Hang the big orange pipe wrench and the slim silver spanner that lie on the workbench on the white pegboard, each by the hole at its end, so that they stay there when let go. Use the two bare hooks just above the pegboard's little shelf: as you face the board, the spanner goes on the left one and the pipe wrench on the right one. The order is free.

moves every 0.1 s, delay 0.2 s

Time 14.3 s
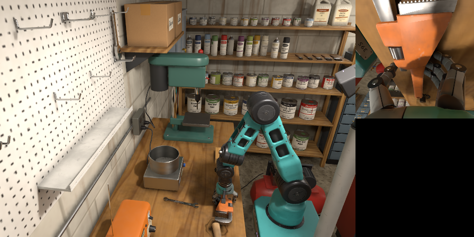C527 R557719475511598519402507517054t500458622i519542623m500527623r481524623

R499499500
R499498500
R500496500
R500491500501499500500
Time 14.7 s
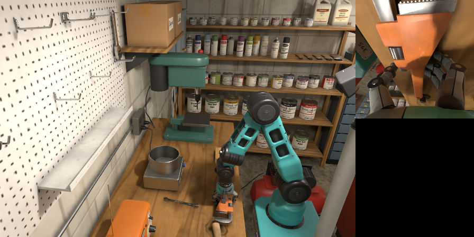C527 R557719475510598519402507517053t500459622i519542623m500527623r481524623

R499485500501498501500
R496476500500497502500
R495465501500495502500
R493458501501492503500
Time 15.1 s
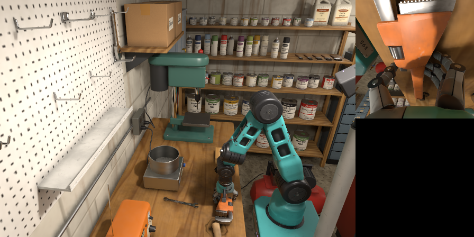C527 R557715475509598520401506515053t500459622i519542623m500527623r481524623

R490456501501491504500
R487457501501490504500
R485459501501490504500
R483465500502490504500
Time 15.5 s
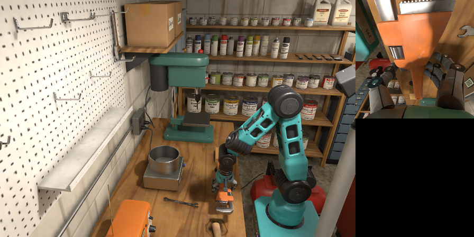C527 R553698476502598522400501504053t500459622i519542623m500527623r481524623

R481470501502489505500
R479474500502489505500
R479477500502490504500
R478479499502490504500
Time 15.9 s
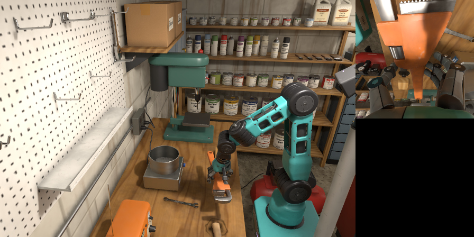C527 R546686476494597524401496490053t500459622i519542623m500527623r481524623

R477480500502489505500
R477480500503489505500
R477479500503490504500
R478479500503490504500
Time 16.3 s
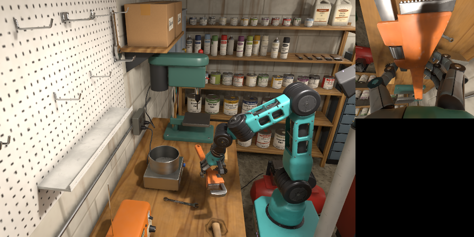C527 R535676476483595525404490473053t500459622i519542623m500527623r481524623

R478479500503490504500
R479478500503489505500
R479478500503489505500
R480477500504490504500
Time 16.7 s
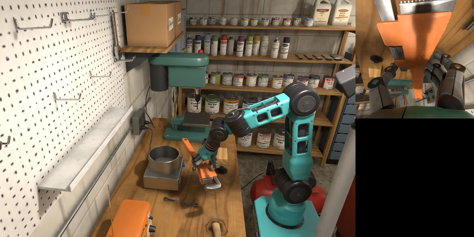C527 R525668476474593526410486459053t500459622i519542623m500527623r481524623

R480476500504490504500
R481475500504490504500
R482475500504490504500
R483476500504490504500
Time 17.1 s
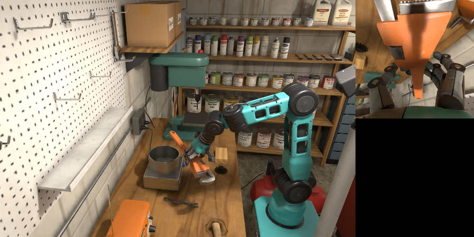C527 R517660476465590526417484446053t500459622i519542623m500527623r481524623

R484475500504490505500
R484474500505490505500
R484473500505490504500
R484473501505491504500
